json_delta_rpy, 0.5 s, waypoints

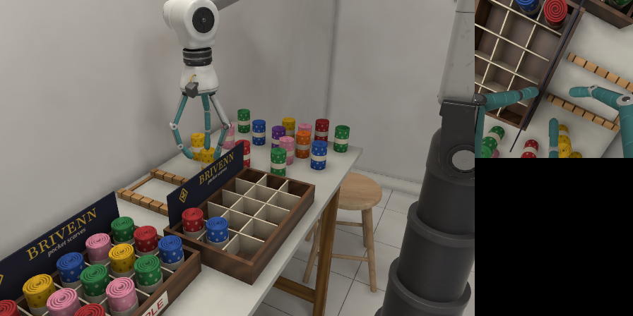R 506 26 152, -1 0 -100, 100 -6 -1, 54, tips 0 -33 199, 28 17 199, -29 16 199. Base. Camera 28 640 531, 48 -75 -46, -85 -53 -2

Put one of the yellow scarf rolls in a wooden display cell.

{"arm": {"position": {"x": 93.3, "y": -101.5, "z": -2.7}, "rotation": {"roll": 0.2, "pitch": -0.2, "yaw": -3.5}, "index": {"index_x": -0.1, "index_y": -0.5, "index_z": -0.1}, "middle": {"middle_x": 0.5, "middle_y": -0.3, "middle_z": -0.1}}, "base": {"forward": -0.1, "left": 0.2, "turn_left": 0.0}}
